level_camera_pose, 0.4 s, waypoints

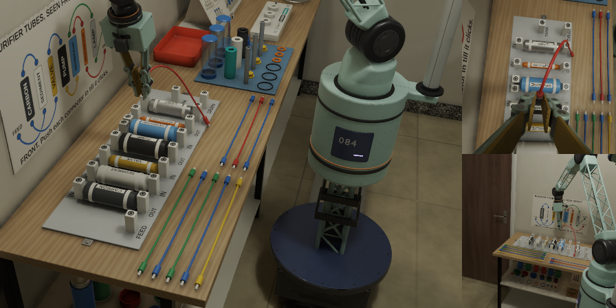R -217 863 1482, 11 98 16, 94 -5 -33, 13. Base. Camera 1075, 3 59 81, 100 -5 0
R446716621511598516594495467013 B500500500

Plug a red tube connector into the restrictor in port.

R437728639516591539593499464008
